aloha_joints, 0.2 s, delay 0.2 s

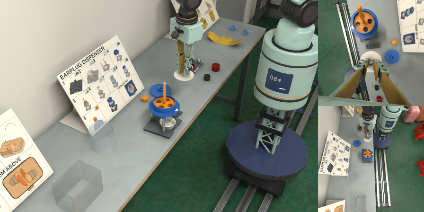R joints 35 28 125 -1 27 -16, 518 -342 207, 0 0 -100, -32 -95 0, 21. Torso joints 144. Base. Camera 1810 303 1141, -67 -40 -62, -52 86 0
[0.609, 0.488, 2.184, -0.011, 0.471, -0.272, 0.12, 0.144, 0.000, 0.000, 0.000]

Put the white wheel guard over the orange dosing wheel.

[0.572, 0.478, 2.081, 0.001, 0.584, -0.556, 0.06, 0.144, 0.000, 0.000, 0.000]
